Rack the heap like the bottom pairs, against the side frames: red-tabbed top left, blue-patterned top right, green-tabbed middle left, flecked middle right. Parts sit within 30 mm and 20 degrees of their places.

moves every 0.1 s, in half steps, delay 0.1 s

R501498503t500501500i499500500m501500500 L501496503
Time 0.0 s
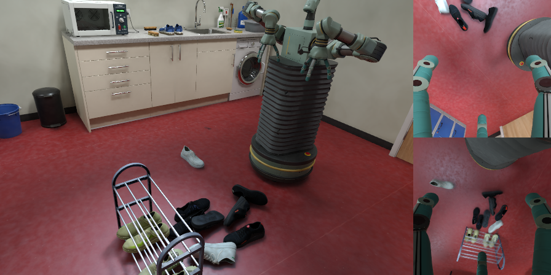C529 R601589676500600500537500407142t500418647i571541647m429541647e578523742 L645589588500600500463500593142t500582647i571459647m429459647e712553586

R493514508498508499500t500509500i492496500m508496500
R482538517498518499500t500512500i490494500m510494500
R468564527496532499500t500511500i491494500m509494500
R460582533494540498500t500505500i501500500m499500500
R455590536493544496500t500507502i488493502m512493502
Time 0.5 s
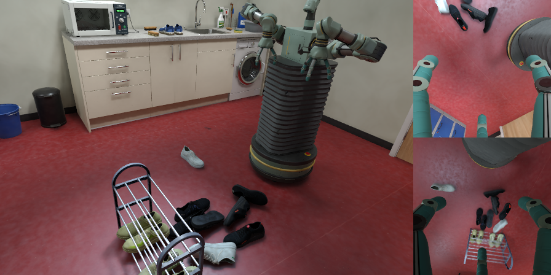C529 R597596678500600499526499403123t500431647i560535647m440535647e575526745 L645589588500600500463500593142t500582647i571459647m429459647e712553586

R455594536493544496500t500497500i497498500m503498500
R455594536495544496500t500499499i498499499m502499499
R455594536494546498500t500500498i502502498m498501498
R455592536494546498500t500514500i484491500m516491500
R456594538494546498500t500502500i500500499m500500499
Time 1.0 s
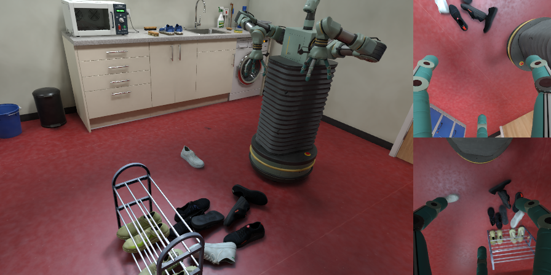C529 R587617685502600494493494400116t500433647i557533647m443532647e567538753 L645589588500600500463500593142t500582647i571459647m429459647e712553586

R458594539494544498500
R460594539492546498500
R462594538492546498500i504502500
R467594537492546498500m498501500e483578539
R470594539494544498500
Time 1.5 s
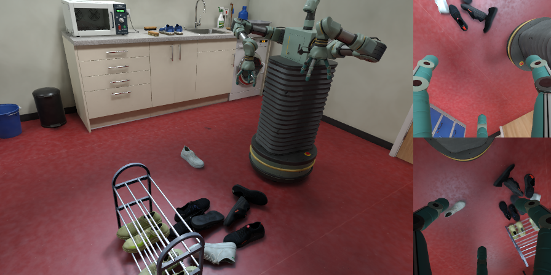C529 R578637693501599489460490409115t500434647i557533647m443533646e562551762 L645589588500600500463500593142t500582647i571459647m429459647e712554586

R474594540494544498500
R479592544494544498500
R484592543493546496500
R488594544493546496500
R491594546494546498500
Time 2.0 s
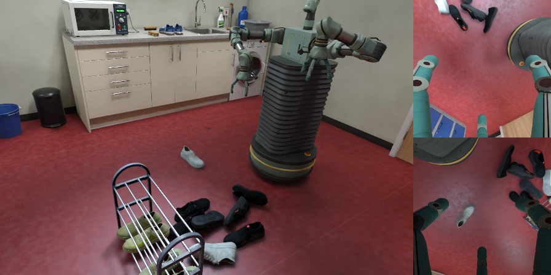C529 R573658701499599485432488428116t500434647i557533647m442533646e560567771 L645589588500600500463500593142t500582647i571459647m429459647e712554586

R495594547494546498500
R500594546494546498500
R503594547492546498500
R509594549492544498500
R513594551494544498500
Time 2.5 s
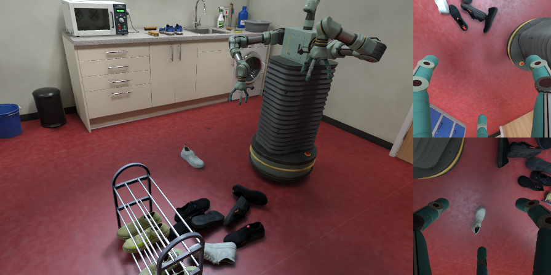C529 R572678710495598481411487456116t500434647i557533647m442533646e562583780 L645589588500600500463500593142t500582647i571459647m429459647e712554586

R517594550494544498500
R522594549494546498500
R523594552492546498500
R525594552492546498500
R526594555494546498500e546576540
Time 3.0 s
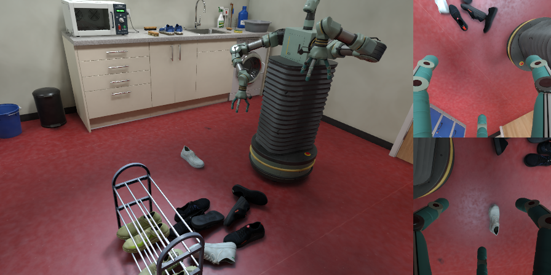C529 R576699721491597480401488488116t500434647i557533647m442533646e568602789 L645589588500600500463500593142t500582647i571459647m429459647e712554586

R527594553494544498500
R527592553494544498500
R526592550492544498500
R526590550492544498500
R522582547494540498500
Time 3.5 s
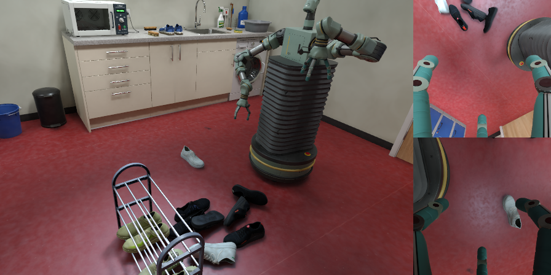C529 R581720731486597479403490521116t500434647i557533647m442533646e579618798 L645589588500600500463500593142t500582647i571459647m429459647e712554586

R520570542496534499500e546548515
R515550530496524499500
R510526516498514499500
hold
hold
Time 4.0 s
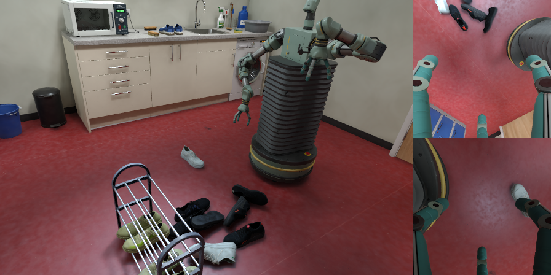C529 R584732738483596480409493541116t500434647i557533647m442533646e589628802 L645589588500600500463500593142t500582647i571459647m429459647e712554586

hold
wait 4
R500496500 B500501501
B502506504
B505516510
B508527516
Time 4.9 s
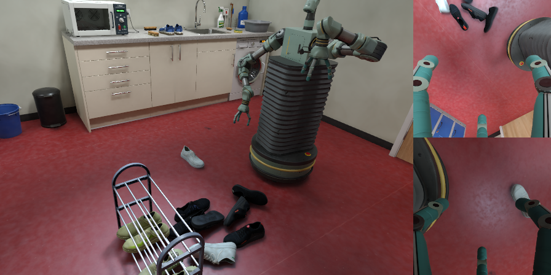C529 R584732736483596480409493540116t500434647i557533647m442533646e588628801 L647588587500600500463500593142t500582647i571459647m429459647e712554585

B510537523
L505504491 B512547529
B514555534
B516560537
B517564540
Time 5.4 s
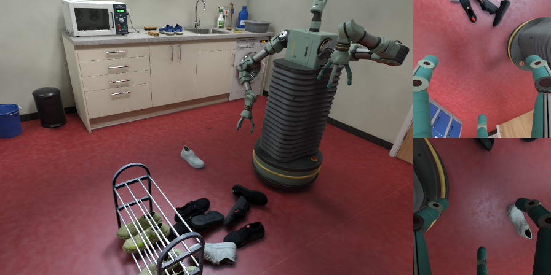C529 R587732703485596478405493531116t500434647i557533647m442533646e585628771 L664589561500600500454500589142t500582647i571459647m429459647e728554567

B517567542
B517568542
B517566541
B516563539
B515558536
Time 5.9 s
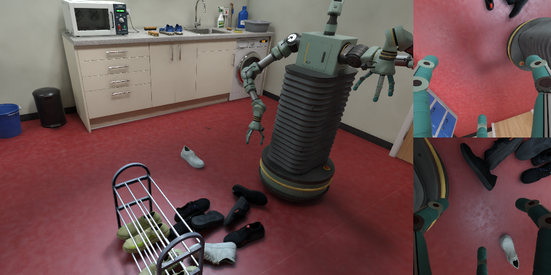C529 R598732654488597477402492517116t500434647i557533647m442533646e586628722 L695589524500600500441499581142t500582647i571459647m429459647e757554541

B513551532
B511543526
B509533520
B507523514
B504512508
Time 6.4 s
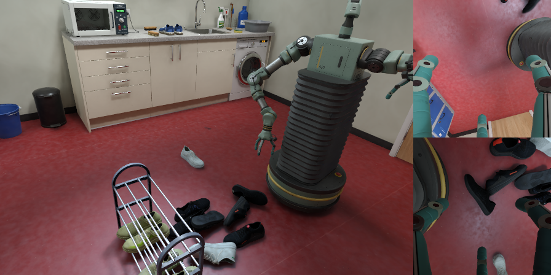C529 R609731623491597476401492507116t500434647i557533647m442533646e591628686 L719589503499600500433499575142t500582647i571459647m429459647e780553525

hold
hold
hold
hold
hold
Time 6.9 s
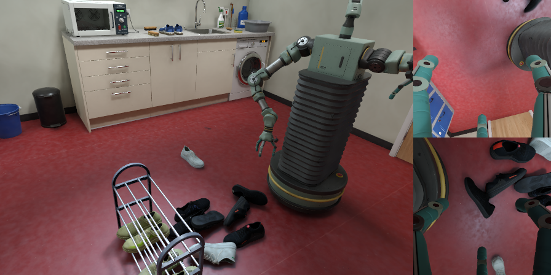C529 R610732621491596475400492506116t500434647i557533647m442533646e592628682 L720588502500600500433500574142t500582647i571459647m429459647e783553523

hold
hold
hold
hold
R499504502 L501502503
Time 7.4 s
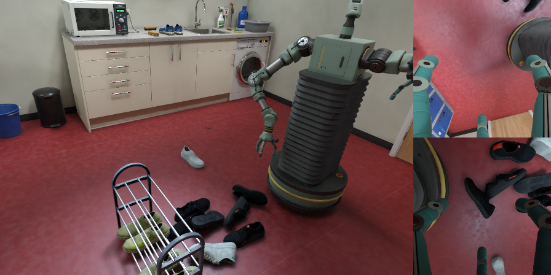C529 R610732620491597475400492506116t500434647i557533647m442533646e592628681 L720589502500600500433500574142t500582647i571459647m429459647e783554523

R499514502e501516498 L501512503e498514499
R502526501e499528497 L501526503e498526499
R502538501e498542499 L501538503e496540499
R502548501e501550498 L499546502e496548499
R499558502e503556497 L499556502e498554499
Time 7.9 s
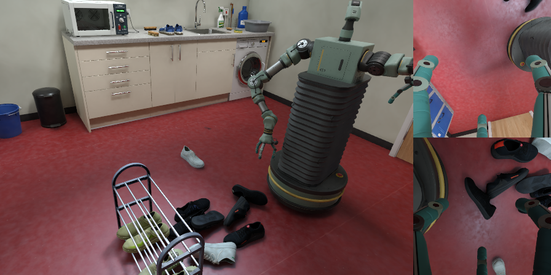C529 R610737620491597475400492506116t500434647i557533647m442533646e592632681 L721594502500600500433500574142t500582647i571459647m429459647e783558523

R499562502e506560496 L501560504e500558500
R499558502e503556497 L501558504e500556500
R502552501e501554498 L501552504e498552499
R500550500e501554498 L499550502e496550499
R500548500e498552499 L499546502e496550499
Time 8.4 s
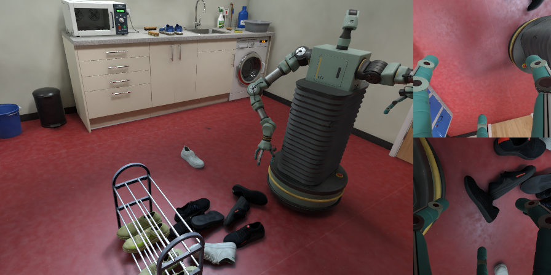C529 R610750620491597475400492506116t500434647i557533647m442533646e592644681 L720607502500600500433500574142t500582647i571459647m429459647e784570523

R500550500e499552497 L499548502e496552499
R499552502e501554498 L501550503e498552499
R501550503e501552498 L501550503e498552499
R501548503e500552500 L501548503e498550499
R500548500e499552497 L501548503e498550499
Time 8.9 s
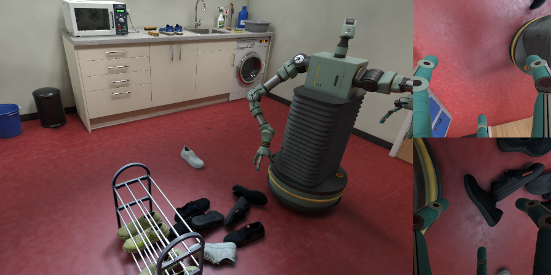C529 R610761620491597475400492506116t500434647i557533647m442533646e592655681 L720618502500600500433500574142t500582647i571459647m429459647e784581523

R500552500e501554498 L501550503e498552499
R500550500e499552497 L499548502e498550499
R502550501e500552500 L499548502e496550499
R499550502e501552498 L499548502e498550499
R499550502e501552498 L501548503e498550499
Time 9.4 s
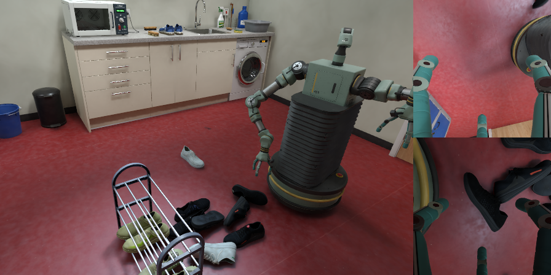C529 R610772620491597475400492506116t500434647i557533647m442533646e592666681 L720629502500600500433500574142t500582647i571459647m429459647e784592523

R499550502e501552498 L501548503e498550499
R500548500e499552497 L501546503e498550499
R500550500e499552497 L501548503e498550499
R500548500e498552499 L499546502e498550499
R502542501e496548501 L499542504e496548499
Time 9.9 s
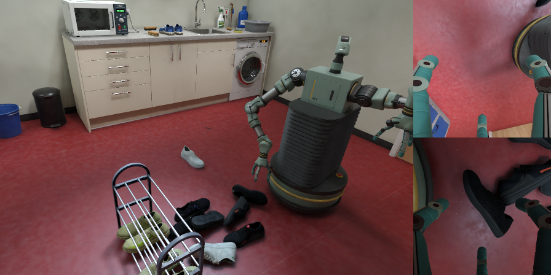C529 R610783620491597475400492506116t500434647i557533647m442533646e592677681 L721640502500600500433500574142t500582647i571459647m429459647e784603523

R500532500e495540503 L499532504e494540498
R500518500e496526501 L501518503
R499508502
hold
hold
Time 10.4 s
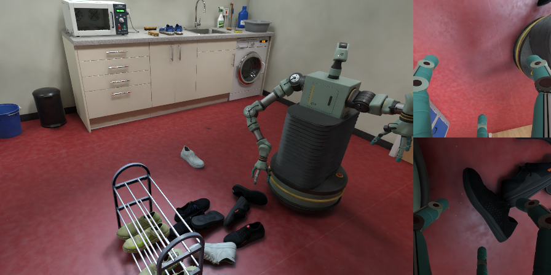C529 R610789620491597475400492506116t500434647i557533647m442533646e591685681 L720646502500600500433500574142t500582647i571459647m429459647e783611523

hold
hold
R497528501492500504500t500496500i503502500m497502500
R496558501487500508500
R493584502482500511500e572570526
R492590498479500512500e588578527
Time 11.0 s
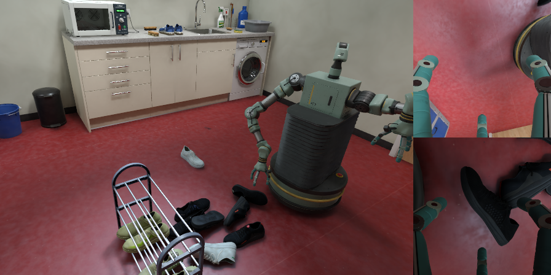C529 R609795620489595471401490507122t500431647i560534647m440535646e594688682 L721646502500600500433500574142t500582647i571459647m429459647e783611523

R492588499482502511500
R492580493487502508500
R489570488492500506500
R489562482 L499498502
R490558480497500501500
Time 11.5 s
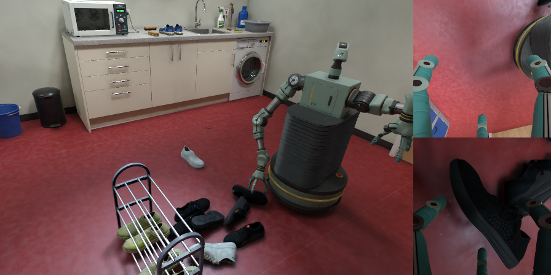C529 R607812618483591462402485508123t500430647i560535647m440535646e610701683 L721646502500600500433500574142t500582647i571459647m429459647e783611523

R490556478
R490550478
R492542480
R494526487
hold
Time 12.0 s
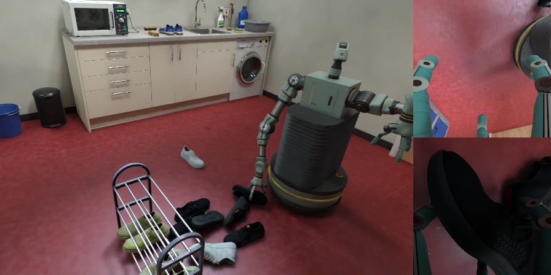C529 R605823614483590461402485508123t500430647i560535647m440535646e622707669 L720646502500600500433500574142t500582647i571459647m429459647e783611523

hold
hold
hold
Rt500510500i494496500m508496500
Rt500514500i490494500m511494500
Ri490494500m511494500
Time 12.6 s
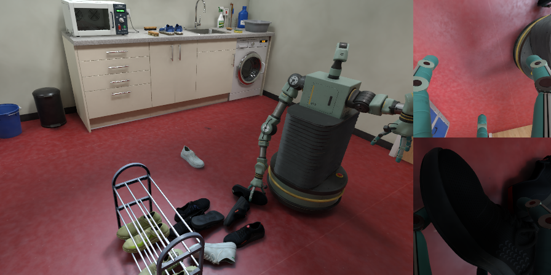C529 R605824613483591461402485509114t500436647i557533647m443533646e625708666 L720646502500600500433500574142t500582647i571459647m429459647e783611523

Ri490495500m511494500
Rt500502500i490494500m511494500
Rt500503500i490494500m511494500
Rt500506500i502501500m499500500
Rt500508500m499501500
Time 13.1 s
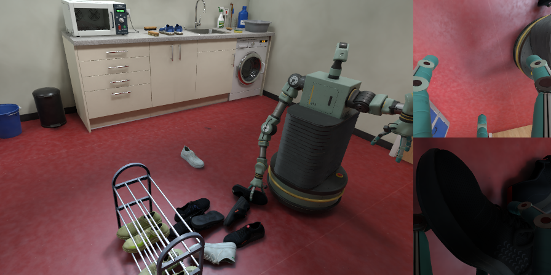C529 R605824613482591461402485509090t500446647i547526647m455525647e625708666 L720646502500600500433500574142t500582647i571459647m429459647e783611523

Rt500509500
Rt500501500i494497500m506497500
Rt500509498i480489497m519489497
Rt500518496i469482493m530483492
Rt500523495i467482492m530485491
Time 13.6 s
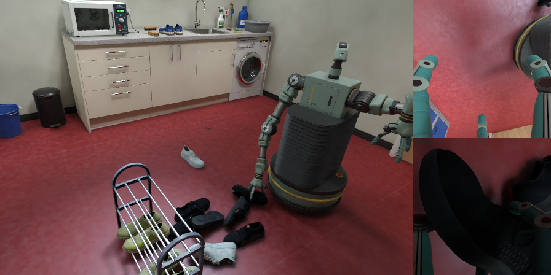C529 R605824613483591461402485509080t500453646i546526646m460520646e625708665 L720646502500600500433500574142t500582647i571459647m429459647e783611523

Ri468482492m525492493
Rt500525493i461476487m526495493
Rt500522493i461474486m524497493
Rt500520494i462473486m524498493
Rt500517495i464475487m523500493
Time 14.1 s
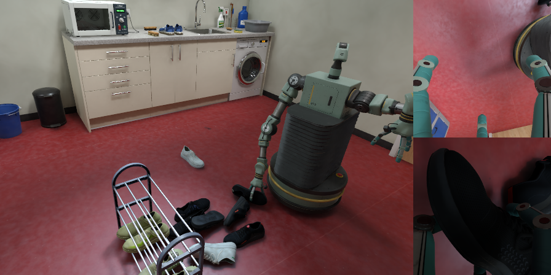C529 R605824613482591461402485508062t500464645i543525646m470511644e625708665 L720646502500600500433500574142t500582647i571459647m429459647e783611523

Ri465475487m523501493
Ri465475487
R500494500 L496500505500498500500t500496500i496502500m504502500
R499476497 L474514515504490499500t500490500i492505500m508505500
R498452499t500515495i465475486m522501493e440476550 L446532529509480497500t500490503i487507504m513507504
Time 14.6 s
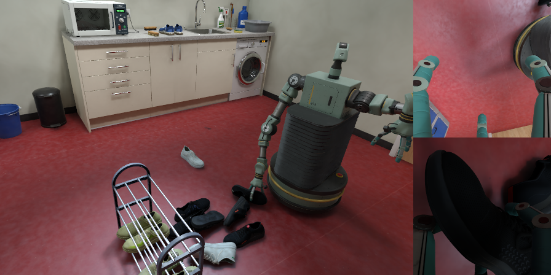C529 R605824613483591461402485509060t500465645i543523646m472513644e625708666 L720647502500600500432500574142t500579647i568460647m432460647e783611523

R500422500e414460569 L419550541512470496500t500499500i499501500m501501500
R503400503e409452573 L405560547515464494500t500500499i498501499m502501499
R504388501e414446569 L400564549516460495500i501500498m499500498
R504384499497498501500e424446559 L397566550516458497500t500497499i499501499m501501499
R507380492496492501500i465477487m521501494 L397566552516458497500t500490502i488507502m512507502
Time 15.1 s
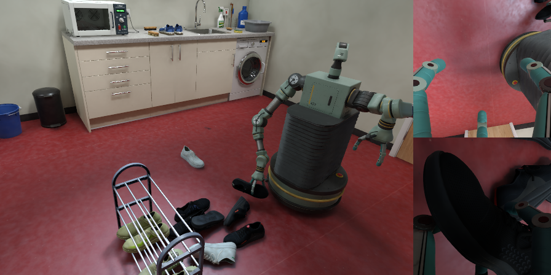C529 R605807613482591461402484509060t500466645i544521646m473514644e609700679 L703658510503599511417496556128t500573647i562464647m438465647e772607517

R510380482493486502500 L397566552516460497500t500476502i470517501m530517501
R516386465489476503500 L397566552516460497500t500501499i502499499m498499499
R521396450484468503500 L397566550516460497500
R523406442482462505500t501514496m520501494e458460493 L397566550516458497500t500513498
R524412439479458506500e459460482 L397566550518460497500
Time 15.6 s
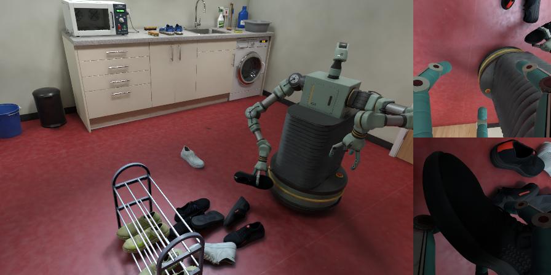C529 R608783607487587453402483496060t500466645i544521646m473514645e597690687 L680673521502597523404495528117t500569647i557467648m443467648e752610510

R526416435479456506500t501514496i463478486m519501494 L397566550518460495500
R526420435478458503500 L399566551516460495500i501499500m499499500e402546491
R524424432479458501500 L399566551516458497500e406544497
R522430433479458501500 L399566551516458497500e411552500
R518438432479458501500t501513496i464479487m519502494 L400566549516458497500
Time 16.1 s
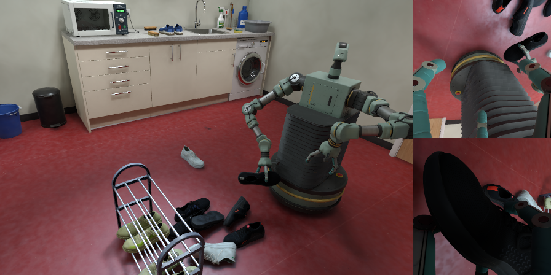C529 R613767593502579438408478469060t500466645i544521646m473515645e589681683 L658687532497594535400497498126t500571646i561465647m439465647e731618507

R515446435477458499500 L399566551516460495500
R508464444478460495500 L399566551516460497500
R504480457477460493500 L399566551516460497500
R497498478478460491500 L400566549516460497500
R496508501475460492500 L399566551516460495500
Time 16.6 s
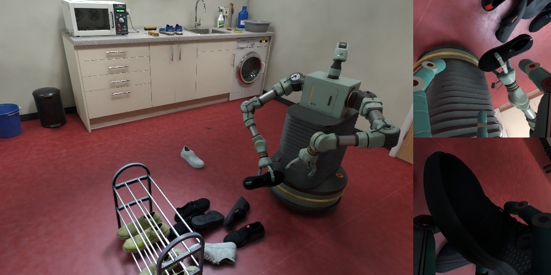C529 R616758580524567430420473446060t500466645i544521646m473515645e583674673 L636702543489589544405503469126t500571646i561464647m439465647e713632509

R501510521475460494500t501512496m519503494 L403564550516460497500
R510504535474462496500 L407562547514462496500
R521490538475462500500 L419554543511466497500
R530474537473462504500 L431544536511472497500
R536460533472464508500t501512496i463478486m520503494 L456528524507482498500
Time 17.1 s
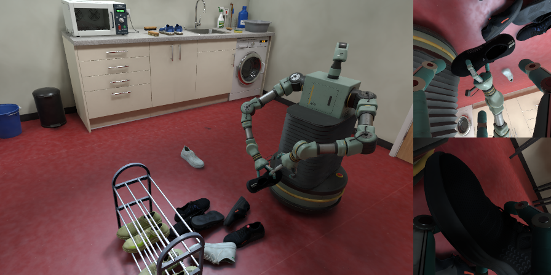C529 R618759585547553430437464431060t500466645i544521646m472515645e584675672 L616715553479585549417511445126t500571646i561464647m439465647e697646517

R537452527473466510500
R535448522476470509500 L495502503
R528452518479476508500t501512496i464479487m520504494
R519466513486484504500
hold
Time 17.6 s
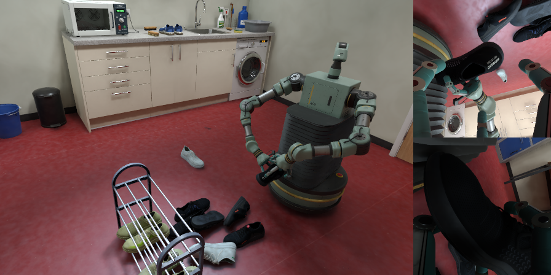C529 R626750590560544433456448427060t500466645i544521646m473515645e582673677 L611718555477584550421514441126t500571646i561464647m439465647e693649520

Rt501511497
hold
L502496501
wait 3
L502494501
hold
hold
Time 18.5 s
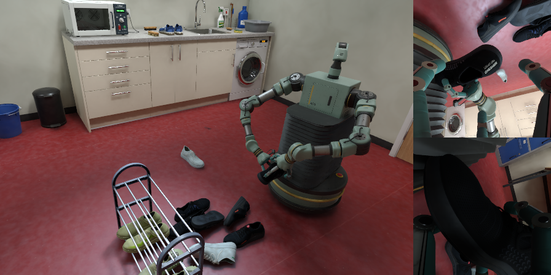C529 R626749591561543434458447426060t500466645i544521646m473515645e582672678 L611718555477584550421514441126t500571646i561464647m439465647e693649520

hold
hold
L491522516493496496500
L481548532488492492500
L475566544486490491500
L476568541489492494500
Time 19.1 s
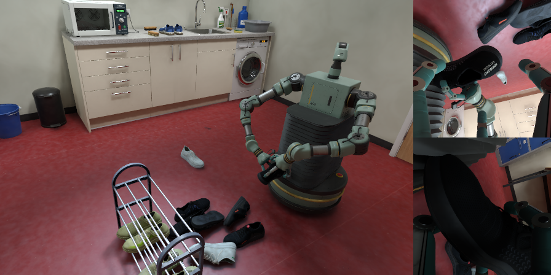C529 R626749591561543434458447426060t500466645i544521646m473515645e582672678 L610721557478585547422514439126t500571646i561464647m439465647e690650522

L480564536
L485562533
L487554527
L490546524
L493530515
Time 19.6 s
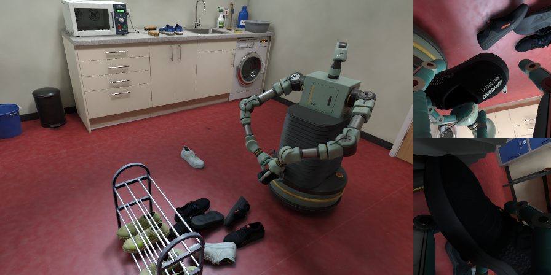C529 R626749591561543434458447426060t500466645i544521646m473515645e582672678 L606736565479588543424513436126t500571646i561464647m439465647e683658529

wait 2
R500496500499500502500
Rt501511497i463480486
hold
Lt500491500i493504500m507504500
Rt501511496i465480487 Lt500487500i490506500m510506500
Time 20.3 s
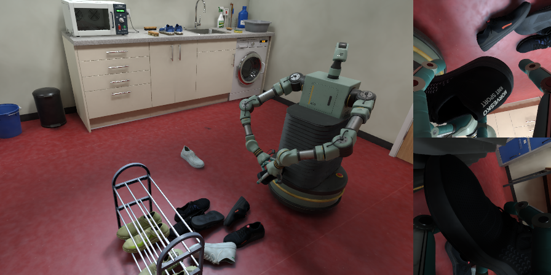C529 R626749591561544434458447427060t500466645i544521646m472515645e582672678 L605740567479588542424513436126t500571646i561465647m439465647e682661532

Li490506500m510506500
Lt500494500i490506500m510506500
Lt500497500i490506500m510506500
Lt500496500i490506500m510506500
Lt500494500i490506500m510506500
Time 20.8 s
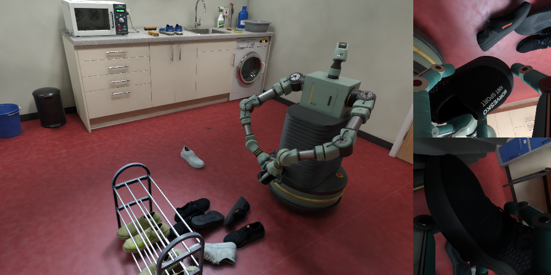C529 R626749591561544434458447427060t500466645i544521646m472515645e582672678 L605740567479588542424513436095t500558647i547473647m453473647e682661532

Lt500505500i490506500m500499500
Lt500501500i499500500m501501500
Lt500485499i483509496m519511496
Lt500469496i466519487m537521488
Lt500460491i455525477m547526478
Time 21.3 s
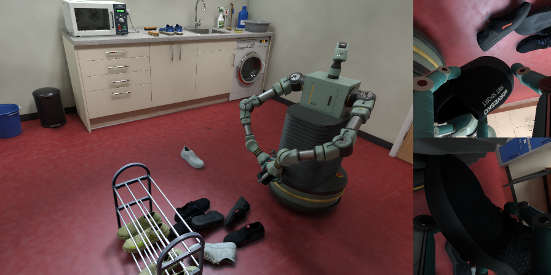C529 R626749591561544434458447427060t500466645i544522646m472515645e582672678 L605740567479588542424513436086t500557647i540478647m456476647e682661532

Lt500462491i456524478
hold
Li459519480
Rt501511497 L503496503m544527479
hold
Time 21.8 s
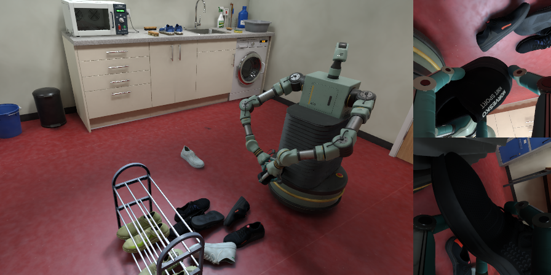C529 R626749591561544434458447426061t500466645i544521646m472515645e582672678 L604740566478588542425512435077t500552646i536482646m460476646e682661532

hold
hold
R501498498t501505499i481490497m510500498 Li462517481m543528478
Rt500501500i499500500m501500500
Rt500499500i500501500m499501500
Rt500498500i500501500m498503500
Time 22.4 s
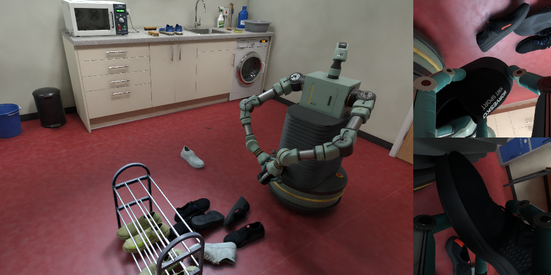C529 R626749590561544434458447426064t500465645i548522646m470513645e582672678 L605740567478588541425512435075t500552646i534482645m460477646e682660532

Rt500497500i500501500m497504500
Rt500489500i503504500m490509500 Lt500466492i463516482m542528478
Rt500478501i510510500m479517501
Rt500468500i518516499m470522499
Rt500480501i512511500m478515500
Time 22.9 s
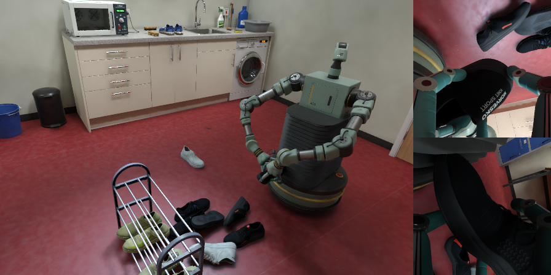C529 R626749590561544433458446427096t500447646i556529647m455525646e582672678 L605740567478588542424512436073t500551646i533483645m461477646e682661532

Rt500492500i503504500m492505500 Li462515482m541528478
Ri496498500
Ri494496500
R489490513i494497500m502498500
R469474536
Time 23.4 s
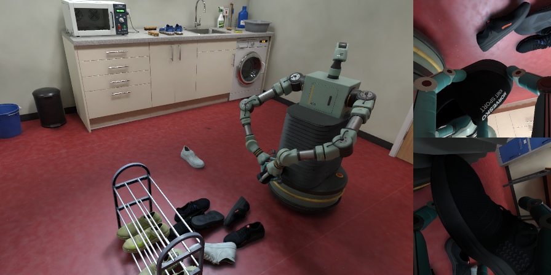C529 R626749590561543434458447427120t500433647i560534646m442534647e582672678 L605740567478588542424512436073t500550646i532482645m460478646e682661532

R447458560i498499500m501499500
R431448574497502501500
R425444581494508504500
R423444582489514509500
R428448578483522513500 L512500496501494496500
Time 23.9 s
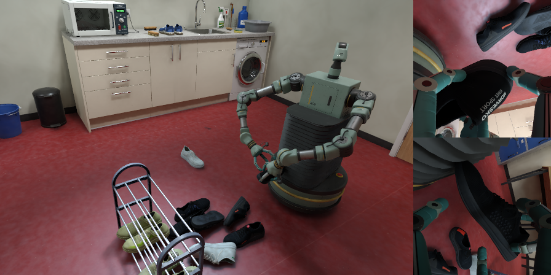C529 R614740604558543431457445429117t500434647i558533646m443533646e578664689 L605740567478588542424512436073t500550646i532482645m460479646e682661532

R435454569479528518500 L528506484504482493500
R442458561477532520500 L549512474505470491500i464515483m543527478
R446462556476534522500 L562518466506462489500
R449464553476534522500 L567520463506458487500
R449464553475534524500 L569520462509456486500
